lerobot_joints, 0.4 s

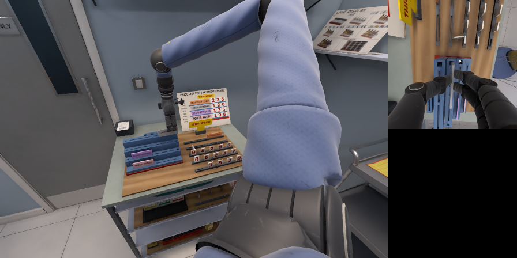R joints -27 128 16 112 -62 25 -13, 644 -540 1064, -1 -1 -100, -83 56 1, 0, tips 0 -11 176, 15 10 178, -15 10 177. Torso joints 681. Base. Head -51 33. Camera 110 -78 1516, 52 -65 -55, -78 -62 0
{"j1.pos": -27.0, "j2.pos": 128.3, "j3.pos": 15.9, "j4.pos": 112.2, "j5.pos": -62.4, "j6.pos": 24.5, "j7.pos": -13.1, "grip.pos": 0, "thumb_x.pos": 0.0, "thumb_y.pos": -11.1, "thumb_z.pos": 175.6, "index_x.pos": 15.2, "index_y.pos": 9.9, "index_z.pos": 177.8, "middle_x.pos": -15.2, "middle_y.pos": 10.1, "middle_z.pos": 177.3, "t1.pos": 681.1, "forward.pos": 0.0, "left.pos": 0.0, "turn_left.pos": 0.0, "pan.pos": -51.4, "tilt.pos": 33.3}

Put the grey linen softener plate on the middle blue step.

{"j1.pos": -34.0, "j2.pos": 135.2, "j3.pos": 24.7, "j4.pos": 115.3, "j5.pos": -57.1, "j6.pos": 19.1, "j7.pos": -0.3, "grip.pos": 0, "thumb_x.pos": 0.0, "thumb_y.pos": 14.5, "thumb_z.pos": 161.7, "index_x.pos": 15.2, "index_y.pos": -11.5, "index_z.pos": 168.2, "middle_x.pos": -15.2, "middle_y.pos": -8.3, "middle_z.pos": 168.1, "t1.pos": 680.2, "forward.pos": 0.0, "left.pos": 0.0, "turn_left.pos": 0.0, "pan.pos": -51.4, "tilt.pos": 33.3}
